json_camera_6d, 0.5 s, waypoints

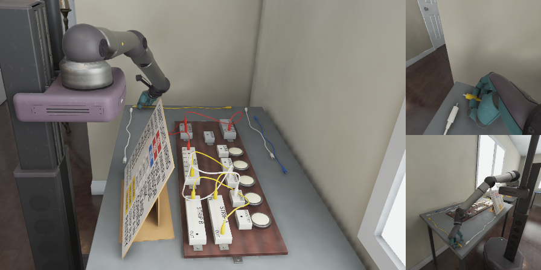R -331 -136 1779, -57 75 33, -10 -46 88, 0, tips 18 35 106, 19 56 107, 6 44 71, -10 40 62, -21 39 57. Base. Camera 1510, 6 -89 -46
{"arm": {"position": [-0.331, -0.136, 1.779], "rotation": [-0.812, -0.473, -0.342, -0.102, -0.461, 0.881], "gripper": 0.000, "thumb": [0.018, 0.035, 0.106], "index": [0.019, 0.056, 0.107], "middle": [0.006, 0.044, 0.071], "ring": [-0.010, 0.040, 0.062], "little": [-0.021, 0.039, 0.057]}, "base": [0.000, 0.000, 0.000]}

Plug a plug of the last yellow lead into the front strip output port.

{"arm": {"position": [-0.235, -0.187, 1.739], "rotation": [-0.874, -0.398, -0.280, -0.115, -0.389, 0.914], "gripper": 0.000, "thumb": [0.018, 0.037, 0.105], "index": [0.020, 0.053, 0.106], "middle": [0.007, 0.044, 0.066], "ring": [-0.010, 0.041, 0.058], "little": [-0.021, 0.040, 0.054]}, "base": [0.000, 0.000, 0.000]}
